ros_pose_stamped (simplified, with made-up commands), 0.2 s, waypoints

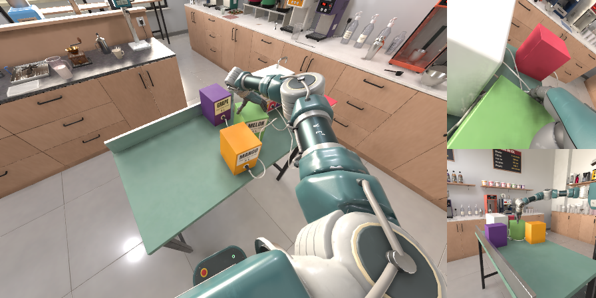R 657 -425 179, 0 1 -100, -13 -99 -1, 96, tips 16 -23 117, 21 119 117, 4 118 119, -13 118 115, -28 107 100. Base. Camera 122 -34 692, 56 -24 -80, -40 -92 0
pose: {position: {x: 0.6572, y: -0.4247, z: 0.1793}, orientation: {x: -0.998, y: 0.064, z: -0.001, w: 0.003}}
gripper: {position: 0.0960}
thumb: {thumb_x: 0.0159, thumb_y: -0.0234, thumb_z: 0.1170}
index: {index_x: 0.0208, index_y: 0.1187, index_z: 0.1165}
middle: {middle_x: 0.0039, middle_y: 0.1176, middle_z: 0.1189}
ring: {ring_x: -0.0126, ring_y: 0.1180, ring_z: 0.1150}
little: {little_x: -0.0283, little_y: 0.1072, little_z: 0.1004}
base: {forward: 0.0000, left: 0.0000, turn_left: 0.000}

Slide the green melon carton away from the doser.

pose: {position: {x: 0.6571, y: -0.4253, z: 0.1810}, orientation: {x: -0.998, y: 0.065, z: 0.000, w: 0.003}}
thumb: {thumb_x: 0.0159, thumb_y: 0.0226, thumb_z: 0.1250}
index: {index_x: 0.0199, index_y: 0.0851, index_z: 0.1253}
middle: {middle_x: 0.0041, middle_y: 0.0988, middle_z: 0.1229}
ring: {ring_x: -0.0117, ring_y: 0.1094, ring_z: 0.1181}
little: {little_x: -0.0283, little_y: 0.1070, little_z: 0.1006}
